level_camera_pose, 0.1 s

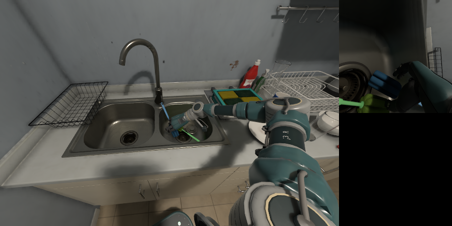R 24 580 467, -33 82 46, -82 0 -57, 62, tips 15 8 124, 24 85 125, 6 85 125, -10 40 66, -21 39 60. Base. Head -25 44. Camera 1349, 0 70 72, 100 0 0
R506645367467582546418500443062t500500500i500500500m500500500r500500500l500500500 B500500500 E500500

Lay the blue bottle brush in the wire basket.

R505647368467582547418500443045t500510500i500490500m500490500
